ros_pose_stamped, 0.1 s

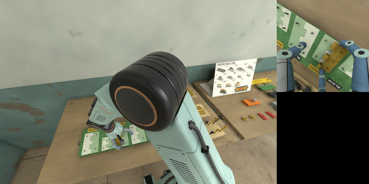R 296 242 910, 0 -31 -95, 0 95 -31, 106, tips 0 -58 148, 55 27 147, -56 28 147. Base. Head -12 46. Camera 51 194 1538, 68 -14 -72, -20 -98 0
pose: {position: {x: 0.2958, y: 0.2423, z: 0.9105}, orientation: {x: 0.002, y: 0.988, z: -0.157, w: 0.000}}
gripper: {position: 0.1055}
thumb: {thumb_x: 0.0000, thumb_y: -0.0584, thumb_z: 0.1483}
index: {index_x: 0.0548, index_y: 0.0266, index_z: 0.1469}
middle: {middle_x: -0.0563, middle_y: 0.0281, middle_z: 0.1471}
base: {forward: 0.0000, left: 0.0000, turn_left: 0.000}
head: {pan: -0.201, tilt: 0.800}

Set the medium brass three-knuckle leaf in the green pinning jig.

pose: {position: {x: 0.2957, y: 0.2420, z: 0.9086}, orientation: {x: 0.002, y: 0.988, z: -0.156, w: 0.001}}
gripper: {position: 0.0907}
thumb: {thumb_x: 0.0000, thumb_y: -0.0586, thumb_z: 0.1481}
index: {index_x: 0.0415, index_y: 0.0236, index_z: 0.1474}
middle: {middle_x: -0.0429, middle_y: 0.0248, middle_z: 0.1478}
base: {forward: -0.0002, left: 0.0001, turn_left: 0.000}
head: {pan: -0.200, tilt: 0.799}
